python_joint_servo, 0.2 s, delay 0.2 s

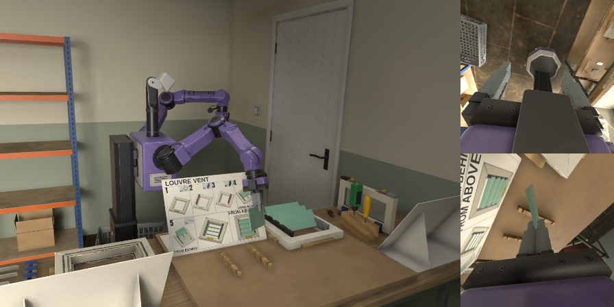R joints 123 -9 -77 111 79 -61 58, 321 -630 187, 0 -36 -93, 69 -68 26, 4. L joints 152 20 38 76 4 -111 65, 523 181 370, 0 0 -100, 0 -100 0, 94. Torso joints 748. Base. Camera -380 -1768 708, 43 87 -22, 90 -44 3
right.servo_j([2.142, -0.156, -1.348, 1.936, 1.386, -1.069, 1.014])
right.gripper.move(0.004)
left.servo_j([2.646, 0.350, 0.670, 1.327, 0.068, -1.938, 1.134])
left.gripper.move(0.094)
torso.move(0.748)
base.move(0.000, 0.000, 0.000)

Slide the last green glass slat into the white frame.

right.servo_j([1.977, -0.306, -1.340, 1.698, 1.346, -1.095, 1.745])
right.gripper.move(0.000)
left.servo_j([2.646, 0.351, 0.669, 1.327, 0.069, -1.939, 1.134])
